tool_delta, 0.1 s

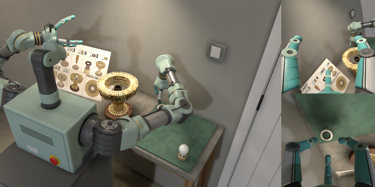R 148 919 1169, 3 99 13, -98 5 -17, 63, tips 0 -40 146, 34 20 147, -34 20 147. L -290 571 1181, 90 7 43, 43 0 -90, 142, tips 0 82 147, 71 -41 147, -71 -41 147. Base. Camera 1034, 2 61 79, 100 -3 0

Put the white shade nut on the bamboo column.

R488491538495513500505t500499500i503501500m498501500 L500500500500500500500 B500500500
